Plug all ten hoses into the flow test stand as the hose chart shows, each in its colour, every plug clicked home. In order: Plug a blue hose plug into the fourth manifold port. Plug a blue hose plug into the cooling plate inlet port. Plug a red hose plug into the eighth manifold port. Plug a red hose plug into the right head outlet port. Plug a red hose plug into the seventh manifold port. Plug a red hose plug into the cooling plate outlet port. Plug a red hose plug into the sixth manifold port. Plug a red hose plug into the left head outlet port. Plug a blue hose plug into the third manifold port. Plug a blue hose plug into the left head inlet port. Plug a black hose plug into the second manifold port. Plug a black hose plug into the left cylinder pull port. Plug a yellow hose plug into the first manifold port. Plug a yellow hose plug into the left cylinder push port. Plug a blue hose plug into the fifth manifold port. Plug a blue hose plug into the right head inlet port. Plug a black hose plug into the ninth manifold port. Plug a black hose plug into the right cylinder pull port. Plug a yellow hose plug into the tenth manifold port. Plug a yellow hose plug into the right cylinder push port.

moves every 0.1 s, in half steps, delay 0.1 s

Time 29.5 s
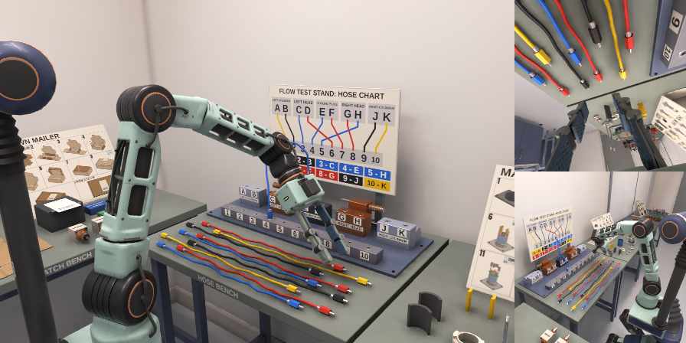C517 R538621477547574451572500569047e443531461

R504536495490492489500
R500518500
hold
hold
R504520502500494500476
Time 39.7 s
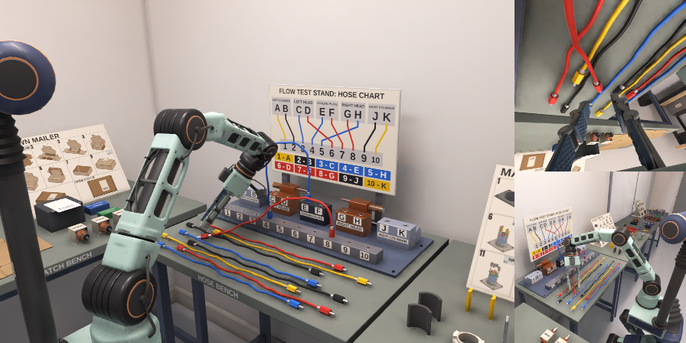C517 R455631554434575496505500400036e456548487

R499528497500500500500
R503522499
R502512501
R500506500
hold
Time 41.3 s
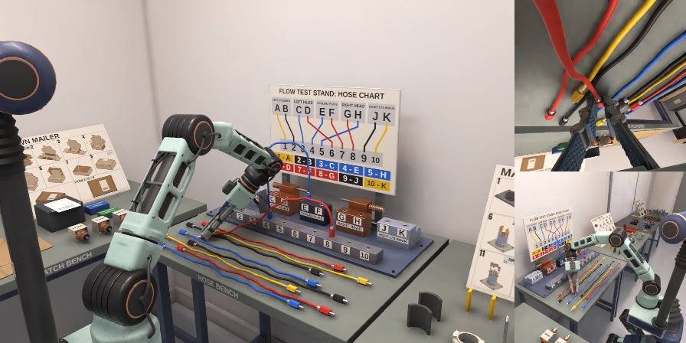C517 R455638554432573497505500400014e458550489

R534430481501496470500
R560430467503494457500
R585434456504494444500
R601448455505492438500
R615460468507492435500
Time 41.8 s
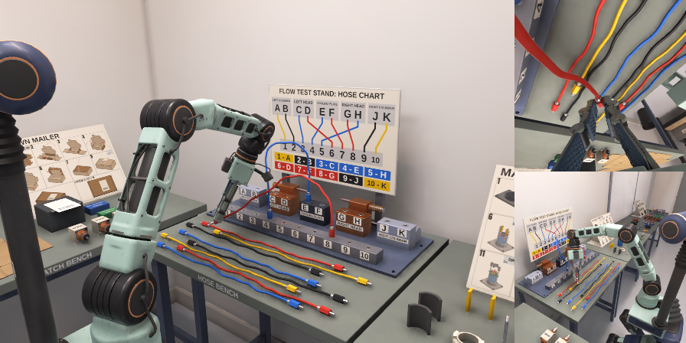C517 R471620546465594497509501400014e446537474

R621472489508492433500
R619484519507492435500
R621494544508492437500
R618502560509492440500
R612504562510492445500
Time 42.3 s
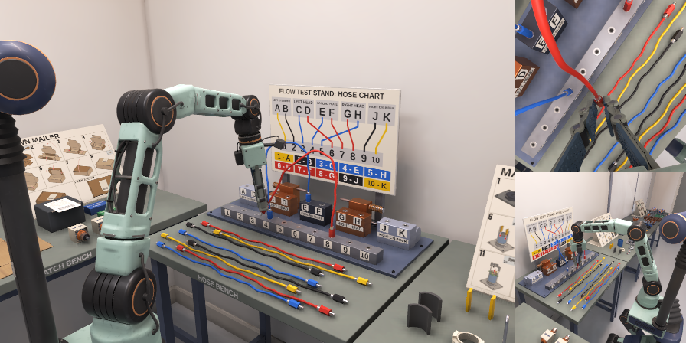C517 R500614547518598503516500401014e441534471

R615504548512494451500
R619504525511494459500
R620500499507494466500
R618498481506496474500
R604500481504498482500
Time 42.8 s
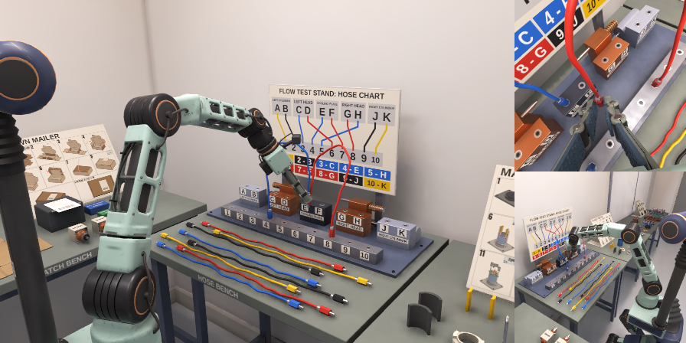C517 R532614556556582512521500402014e443538478

R590502487504498486500
R569504499502498490500
R551502504501498494500
R528504507
R510502502501500498500
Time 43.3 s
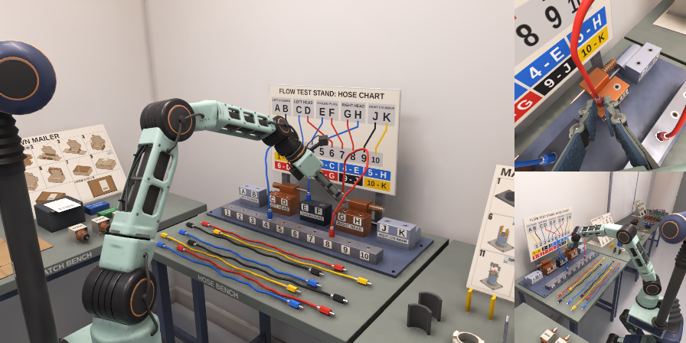C517 R554614554565575515523500403014e450541481

hold
hold
hold
hold
R497508501
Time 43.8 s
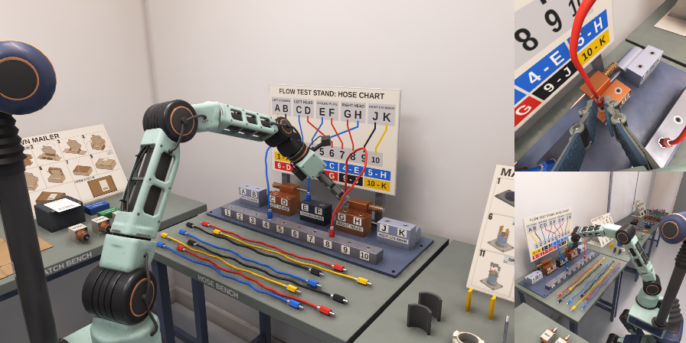C517 R556614554565574515523500403014e450542482

R497514501
R497516501
R500516500
R500518500
R500518500
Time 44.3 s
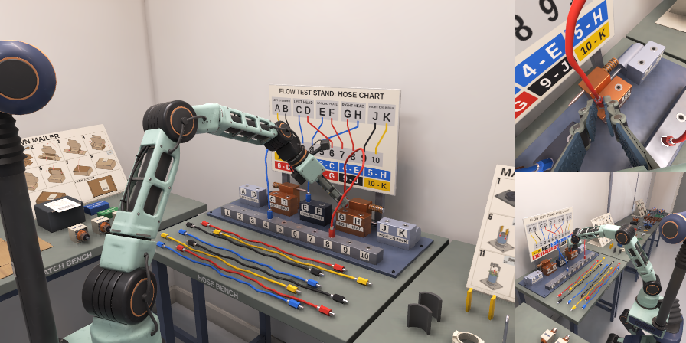C517 R555618554565574515523500403014e450543483

R500524500
R500536500
R500544500
R500550500
R500546500
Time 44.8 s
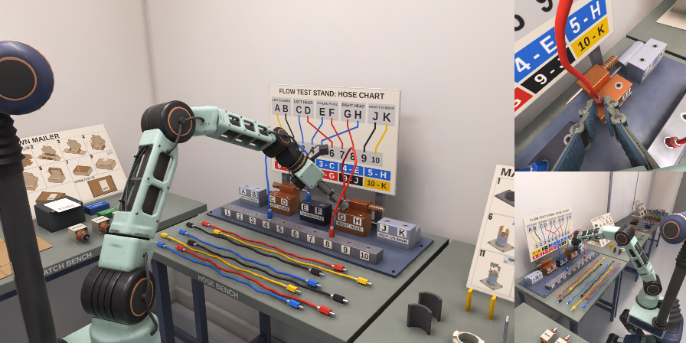C517 R555620554567572516523501403014e449543484

R497538501
R497522501
R497506501
R498496499
R498490499
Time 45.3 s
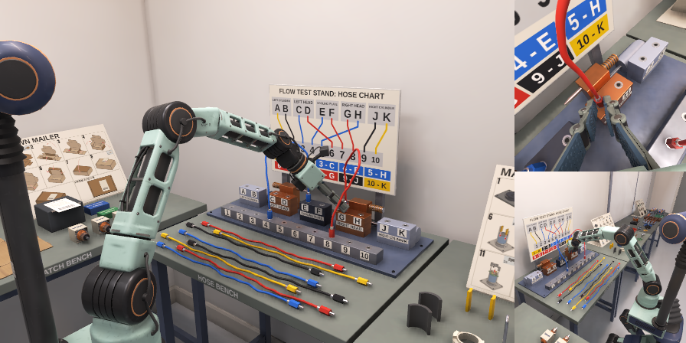C517 R556621554566574515523500403014e450543484

R498494499
R496498500
hold
hold
R500500500
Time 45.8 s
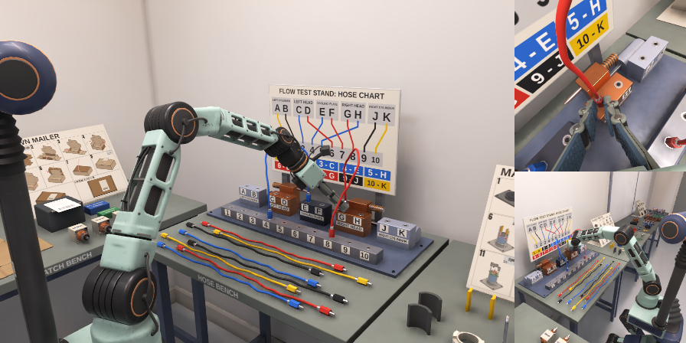C517 R556621554565574515523500403014e450543484

hold
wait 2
R500500500500500500510
R500500500500500500508
hold
hold
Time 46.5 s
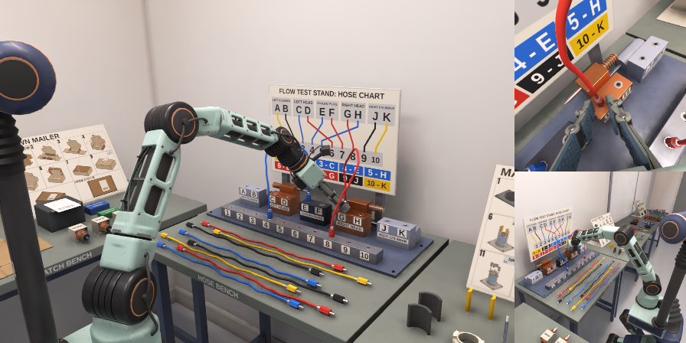C517 R556621554565574515523500403023e450543484

R492492498
R475472492499498502500
R456454477500494504500
R443444453497484512500
R440442430493474519500
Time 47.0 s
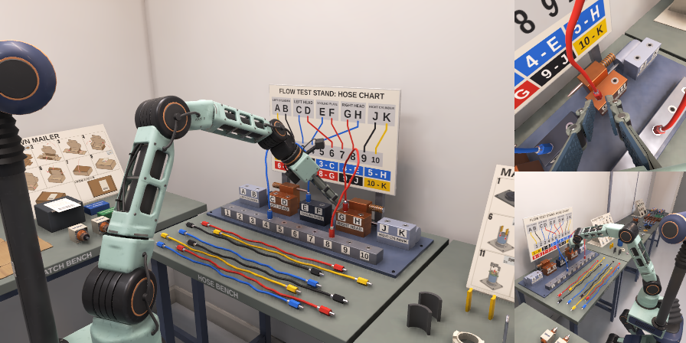C517 R548614551563576518527500404022e447539478

R443448406487464527500
R452460400482454533515
R469476408476444537500
R482488421470436539500
R493504435464432538500
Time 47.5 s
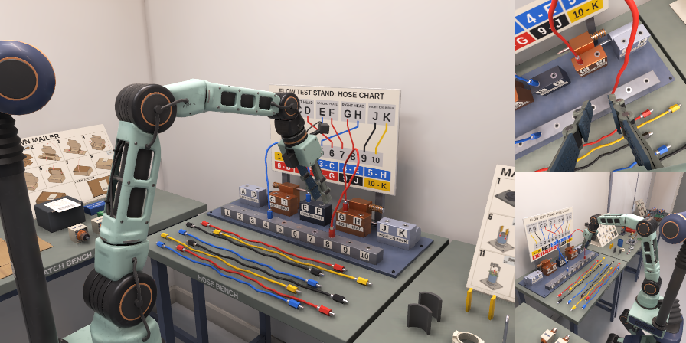C517 R536603527531592524564498423037e445530455

R505512443460430534500
R512520455456430528500
R514524460450430521500
R517530464447428515500
R516532470447430508500
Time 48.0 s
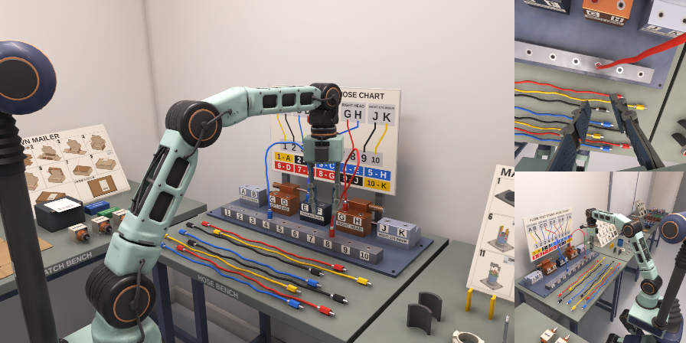C517 R538606513500600492598499480037e465540466

R516536470447430499500
R513536473449430491500
R509538471450430485500
R508542473452432480500
R505542476462438478500
